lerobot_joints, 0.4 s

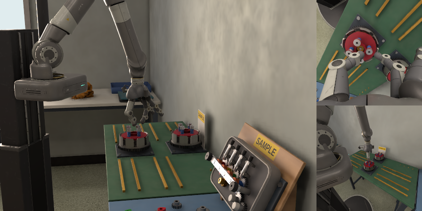R joints -40 30 -5 132 4 21 -42, 378 226 142, 1 1 -100, 44 90 1, 28, tips 0 -26 176, 30 125 157, 0 25 178, -30 124 157. Torso joints 930. Base. Camera 1012 -1365 594, -31 93 -22, 95 32 -1
{"j1.pos": -40.4, "j2.pos": 30.3, "j3.pos": -5.4, "j4.pos": 131.8, "j5.pos": 4.1, "j6.pos": 20.6, "j7.pos": -42.3, "grip.pos": 18, "thumb_x.pos": 0.0, "thumb_y.pos": -26.4, "thumb_z.pos": 176.0, "index_x.pos": 30.3, "index_y.pos": 124.6, "index_z.pos": 156.9, "middle_x.pos": 0.0, "middle_y.pos": 24.7, "middle_z.pos": 177.9, "ring_x.pos": -30.3, "ring_y.pos": 124.5, "ring_z.pos": 156.9, "t1.pos": 929.7, "forward.pos": 0.0, "left.pos": 0.0, "turn_left.pos": 0.0}

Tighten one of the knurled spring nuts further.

{"j1.pos": -31.2, "j2.pos": 30.4, "j3.pos": 5.2, "j4.pos": 131.7, "j5.pos": -13.8, "j6.pos": 20.6, "j7.pos": -78.0, "grip.pos": 18, "thumb_x.pos": 0.0, "thumb_y.pos": -26.0, "thumb_z.pos": 175.6, "index_x.pos": 30.3, "index_y.pos": 124.1, "index_z.pos": 157.4, "middle_x.pos": 0.0, "middle_y.pos": 25.0, "middle_z.pos": 178.0, "ring_x.pos": -30.3, "ring_y.pos": 124.4, "ring_z.pos": 156.9, "t1.pos": 930.8, "forward.pos": 0.0, "left.pos": 0.0, "turn_left.pos": 0.0}
